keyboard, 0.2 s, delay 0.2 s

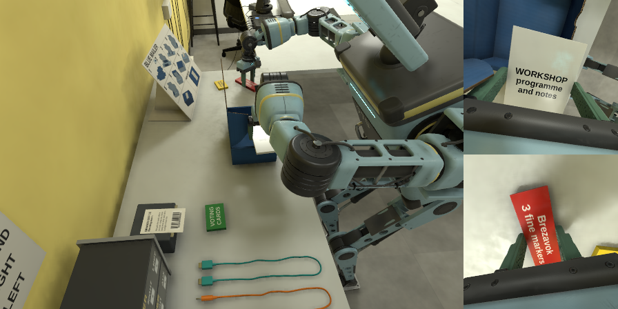R 62 709 1229, 0 100 0, -75 0 -66, 48. L 103 600 700, 0 99 17, 99 -2 12, 104. Base. Camera 1527, -2 70 71, 100 3 0

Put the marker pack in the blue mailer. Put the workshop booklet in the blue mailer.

R> x11 L> a12 f41 w13 x13
